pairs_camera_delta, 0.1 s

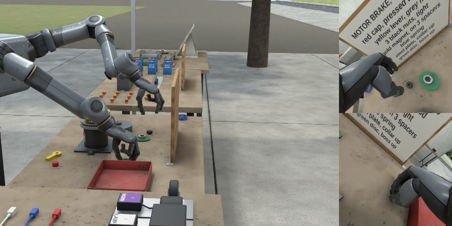R -154 163 1548, 0 96 27, 100 0 0, 16, tips 17 28 123, 25 61 125, 6 61 124, -14 43 56. L -85 -16 1846, -1 96 27, -99 -5 12, 48, tips 17 -15 123, 27 -79 124, 6 -79 124, -13 -40 67. Base. Camera 591, 1 -96 -27

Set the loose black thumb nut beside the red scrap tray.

R: position x=+0 y=+2 z=+0 rotation rx=+0.0 ry=+0.0 rz=+0.1 grip=-15 thumb thumb_x=+1 thumb_y=+14 thumb_z=-3 index index_x=-1 index_y=-7 index_z=-2 middle middle_x=+0 middle_y=-7 middle_z=-2 ring ring_x=+0 ring_y=+0 ring_z=+0 | L: position x=+0 y=+0 z=+0 grip=+1 thumb thumb_x=+0 thumb_y=+0 thumb_z=+0 index index_x=+0 index_y=+0 index_z=+0 middle middle_x=+0 middle_y=+0 middle_z=+0 ring ring_x=+0 ring_y=+0 ring_z=-1 | base forward=+0 left=+0 turn_left=+0.0
